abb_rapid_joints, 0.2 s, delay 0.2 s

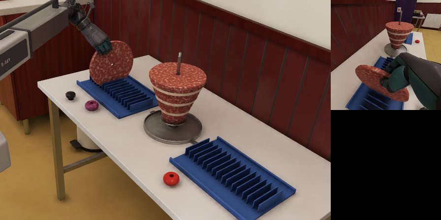R joints -20 89 295 -44 -86 142, 875 135 211, 57 -8 -82, -28 -95 -11, 8, tips 15 36 122, 21 59 122, 3 59 123, -13 58 120, -27 57 108. Torso joints 632. Base. Camera -418 -869 886, 76 40 -52, 51 -86 7
MoveAbsJ [-19.6,89.0,294.8,-44.1,-85.9,141.6], vmax, fine, tool0;
g_MoveTo 8.2;
Set_thumb [14.9,35.6,122.2];
Set_index [21.1,58.7,122.0];
Set_middle [3.0,58.8,122.8];
Set_ring [-13.0,58.1,119.7];
Set_little [-27.2,57.4,107.5];
Set_torso [632.1];
Set_base [0.0,0.0,0.0];

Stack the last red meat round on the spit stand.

MoveAbsJ [-21.2,91.3,297.3,-47.0,-92.6,141.6], vmax, fine, tool0;
g_MoveTo 0.0;
Set_thumb [20.1,71.4,102.1];
Set_index [20.0,40.0,115.1];
Set_middle [4.2,47.4,117.8];
Set_ring [-12.0,50.6,116.9];
Set_little [-27.1,56.3,107.6];
Set_base [0.0,0.1,0.0];
